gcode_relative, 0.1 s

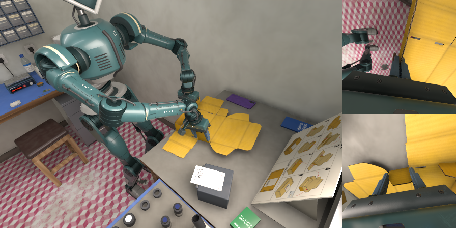R 555 -7 41, 20 16 -97, -98 10 -19, 54. L 413 161 41, 1 -2 -100, 99 -11 1, 3. Base. Camera 792 -579 729, -43 63 -65, 87 47 -12

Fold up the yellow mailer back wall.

T1 G91 G1 X-3.2 Y0.8 Z1.7 A-0.5 B-3.9 C0.4 S45.4
T2 G91 G1 X0.0 Y0.0 Z0.0 A0.0 B0.0 C0.0 S2.4
